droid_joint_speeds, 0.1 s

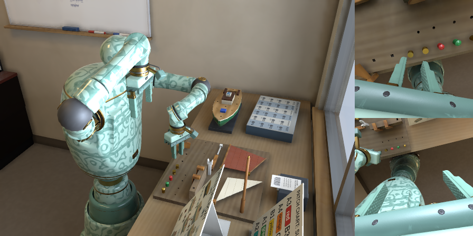R joints 149 47 -87 112 -97 144 -160, 303 -200 1278, 0 0 -100, 0 -100 0, 110. L joints 91 14 -89 114 -133 114 33, 360 3 948, -1 1 -100, -48 -88 0, 30. Torso joints 305. Base. Camera 745 -1089 1800, -29 82 -50, 94 33 -1

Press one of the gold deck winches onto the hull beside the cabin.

[0.00, 0.00, 0.00, 0.00, 0.00, 0.00, 0.00, 0.00, -0.17, -0.25, -0.15, -0.22, -0.14, -0.15, 0.06, 0.73, 0.000, 0.000, 0.000, 0.00]
